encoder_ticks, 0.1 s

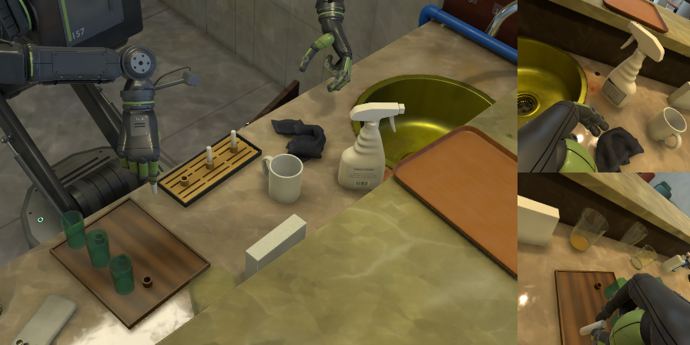R joints 116 33 -113 104 -105 88 -72, 521 -183 151, -1 0 -100, 77 -64 -1, 1, tips 15 35 124, 17 56 126, 7 45 65, -10 42 58, -22 41 53. L joints 52 69 -43 93 102 -56 49, 533 302 142, 0 -81 -59, -94 -20 28, 64, tips 15 -7 124, 24 -86 125, 6 -86 125, -10 -40 66, -21 -39 60. Torso joints 259. Base. Camera 1336 -747 1153, -48 51 -71, 71 70 2
3373,2429,760,3232,848,3053,1229,1,15,35,124,17,56,126,7,45,65,-10,42,58,-22,41,53,2641,2838,1555,3105,3203,1412,2609,64,15,-7,124,24,-86,125,6,-86,125,-10,-40,66,-21,-39,60,259,0,0,2048

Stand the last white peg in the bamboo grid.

3374,2437,770,3275,824,3011,1175,0,17,43,122,17,48,124,7,45,65,-10,42,57,-21,41,53,2641,2838,1555,3105,3203,1412,2609,64,15,-8,124,24,-86,125,6,-86,125,-10,-41,66,-21,-39,59,259,0,0,2048
